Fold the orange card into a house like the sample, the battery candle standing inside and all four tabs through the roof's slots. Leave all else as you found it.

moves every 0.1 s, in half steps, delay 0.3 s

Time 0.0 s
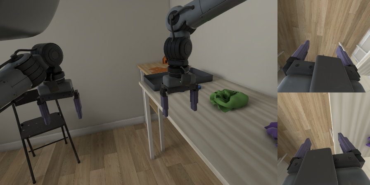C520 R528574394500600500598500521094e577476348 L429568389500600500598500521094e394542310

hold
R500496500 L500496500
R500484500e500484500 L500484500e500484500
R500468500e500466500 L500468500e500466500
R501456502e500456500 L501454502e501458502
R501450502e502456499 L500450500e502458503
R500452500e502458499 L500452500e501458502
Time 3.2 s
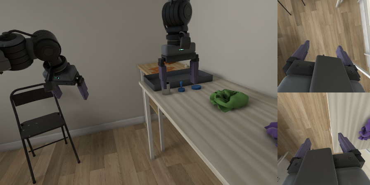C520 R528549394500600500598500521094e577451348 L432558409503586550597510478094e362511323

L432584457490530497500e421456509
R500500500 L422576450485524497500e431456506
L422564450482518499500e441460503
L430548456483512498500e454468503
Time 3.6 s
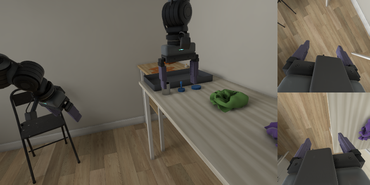C520 R528549394500600500598500521094e577451348 L421577402517587547588508453094e343502327

L444534465486508498500e467476501
L461520477490504500500e480484501
L484508490e493492501
hold
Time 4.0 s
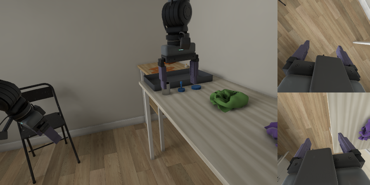C520 R527549394500600500598500521094e577451348 L405589393522591534582501443094e332495327

hold
hold
hold
R498500501
R491504505501496502500
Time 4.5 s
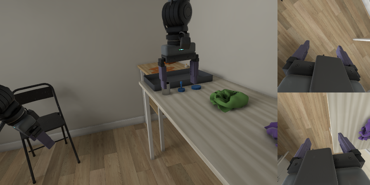C520 R528549394500600500598500521094e577451348 L403590391522592532582500443094e331494327

R479508512502488503500 L500500500
R465514517504480505500
R450520524505474506500e482536519
R434526527506468511500e477550519
R421530529507464512500e472556520
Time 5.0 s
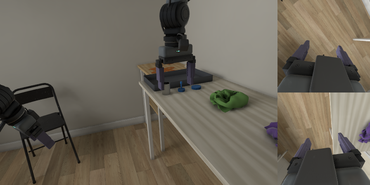C520 R523551396498600502595502530094e575454350 L403590391522592532582500443094e331494327

R411532530510460513500e465562520
R399534527513458513500e458570515
R391536523514456514500e452576510
R385538520514456517500e445580505
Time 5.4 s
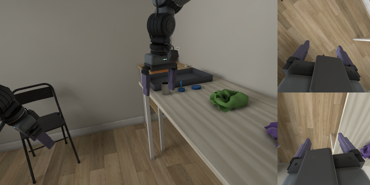C520 R506557403488599505583507555094e568466355 L403590391522592532582500443094e331494327

R383538514514456517500e441584496
R383538507515458516500e434586488
R385538500515460516500e431584478
R391536492514464514500e428580470
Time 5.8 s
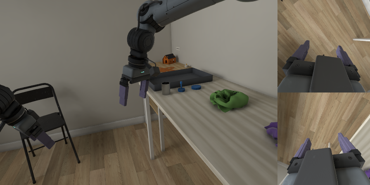C520 R481566407474596509559509580094e556484356 L403590391522592532582500443094e331494327

R396536485514468514500e427574463
R404538479513470513500e427566456
R415536473510474510500e427560450
R424536469507478509500e432552450
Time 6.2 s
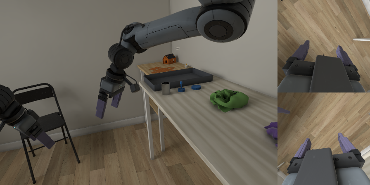C520 R456574406460591509533505594094e540502350 L403590391522592532582500443094e331494327

R434534465506480508500e436542449
R443532464505482506500e440534450
R451528465503486508500e447526456
R460524466502488506500e456520461
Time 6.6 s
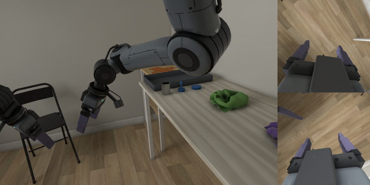C520 R439582399452587506515501599094e524514340 L403590391522592532582500443094e331494327

R469520471502490503500e462514469
R477514477500492503500e471510477
R483508485e480506485
R492504493500498500500e491502492
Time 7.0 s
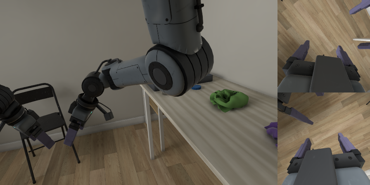C520 R429588391448585503505500600094e514518331 L403590391522592532582500443094e331494327

hold
hold
R500500500
B502499500
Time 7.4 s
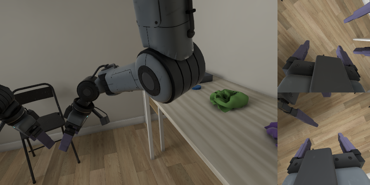C520 R427589389447585501503500600094e511519329 L403590391522592532582500443094e331494327

B505498499
B508497498
B512496498
B516495498
B520493497
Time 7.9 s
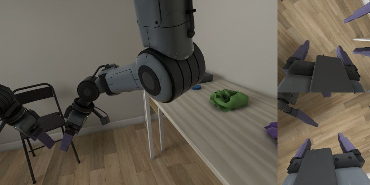C520 R428589391447585501503500600094e511519331 L404590393522592532582500443094e332494330

B523492496
B526491495
R500500500 B530490495
B533489495
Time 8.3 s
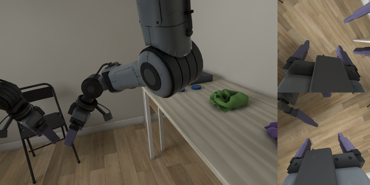C520 R429589399447585502504500600094e513519339 L406590401523592532581500442094e333494339

B536487494
B539486493
B542485493
B545484492
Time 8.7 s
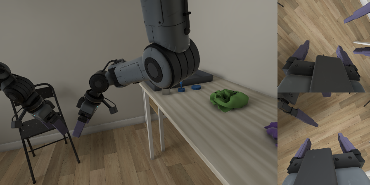C520 R433589416447585503506500600094e515519353 L410590418523592531580500440094e336494357

B548483492
B550483492
B553482491
B555480490
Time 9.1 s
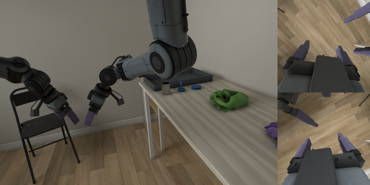C520 R438589434447585504508500600094e520519372 L415590437524592531579500439094e340494380

B557479490
B559479490
B561479490
B563478490
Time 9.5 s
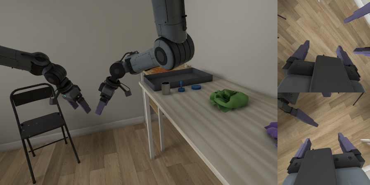C520 R446589459447585506511500599094e525519396 L422590463525592530577500437094e346494409

B565477489
B566477489
B567476489
B567476489
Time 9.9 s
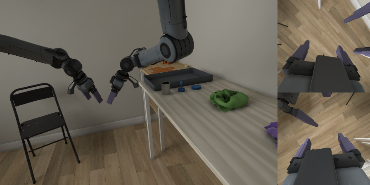C520 R455589488448585507514500599094e533519423 L432590493526592530575500434094e354494441

B568476488
B569475488
B569475488
B569475488
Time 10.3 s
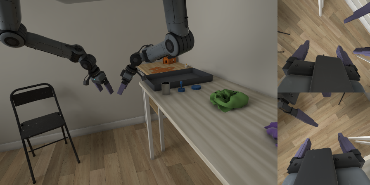C520 R468589523448585509518500598094e542519451 L445590529527592528573500431094e364494476

B570475488
B570476488
B570476489
B569476489
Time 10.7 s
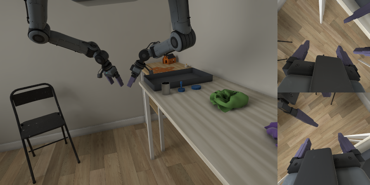C520 R479589551448585511521500598094e552519480 L456590557528592528570500429094e375494512

B568476488
B567476488
B566476489
B564477489
